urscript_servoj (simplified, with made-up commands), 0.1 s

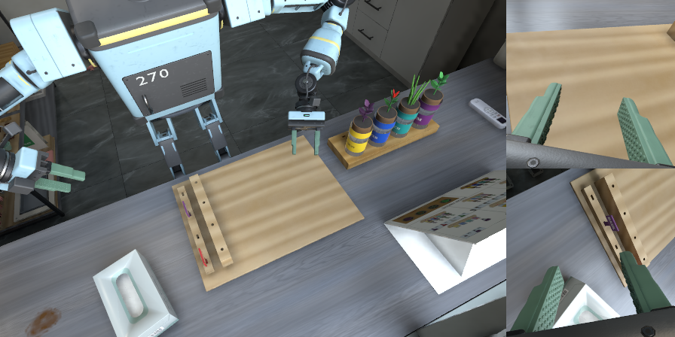R joints 46 75 -10 121 115 -89 54, 367 -313 284, 0 58 -81, 25 79 56, 56. L joints 44 85 -68 131 -33 -22 -81, 411 295 102, 77 -43 -47, -48 -88 1, 56. Torso joints 455. Base. Camera 905 -45 841, -55 18 -81, 40 91 -7
right: servoj([0.8102, 1.3094, -0.1695, 2.1068, 2.0068, -1.5552, 0.9491])
right: rq_move(125)
left: servoj([0.7616, 1.4821, -1.1942, 2.2796, -0.5774, -0.3882, -1.4138])
left: rq_move(125)
set_torso([0.455])
set_base([0.000, 0.000, 0.0000])

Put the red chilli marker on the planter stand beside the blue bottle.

right: servoj([0.8092, 1.3094, -0.1691, 2.1058, 2.0072, -1.5548, 0.9477])
left: servoj([0.9377, 1.3464, -1.2785, 2.2352, -0.2080, -0.3440, -1.8148])
